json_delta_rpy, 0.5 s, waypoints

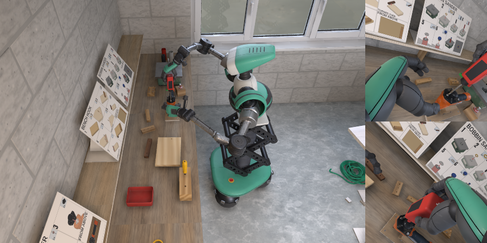R 541 -60 1150, 0 1 -100, 98 18 0, 35, tips 17 21 124, 20 72 125, 4 71 125, -13 68 121, -28 68 109. L 530 97 1074, -2 -91 -42, -100 3 -1, 70, tips 15 -5 124, 24 -89 125, 6 -90 125, -10 -40 66, -22 -39 60. Base. Camera 475 1514 2256, 0 -73 -69, -100 3 -3

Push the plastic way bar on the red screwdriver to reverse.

{"right": {"position": {"x": 1.6, "y": -1.0, "z": -13.6}, "rotation": {"roll": -0.3, "pitch": 0.8, "yaw": 0.0}, "grip": 0.21, "thumb": {"thumb_x": 2.2, "thumb_y": 41.0, "thumb_z": -16.0}, "index": {"index_x": -0.3, "index_y": -23.3, "index_z": -7.1}, "middle": {"middle_x": 0.5, "middle_y": -11.5, "middle_z": -3.5}, "ring": {"ring_x": 1.4, "ring_y": -4.1, "ring_z": -0.9}, "little": {"little_x": 0.1, "little_y": -0.1, "little_z": 0.0}}, "left": {"position": {"x": 2.2, "y": -0.3, "z": -1.1}, "rotation": {"roll": -0.1, "pitch": 0.1, "yaw": -0.1}, "thumb": {"thumb_x": 0.1, "thumb_y": -0.9, "thumb_z": 0.0}, "index": {"index_x": 0.0, "index_y": -0.7, "index_z": 0.0}, "middle": {"middle_x": 0.0, "middle_y": -0.2, "middle_z": 0.1}, "ring": {"ring_x": -0.1, "ring_y": 0.0, "ring_z": 0.1}, "little": {"little_x": 0.2, "little_y": 0.0, "little_z": 0.1}}, "base": {"forward": 0.0, "left": -0.2, "turn_left": 0.0}}
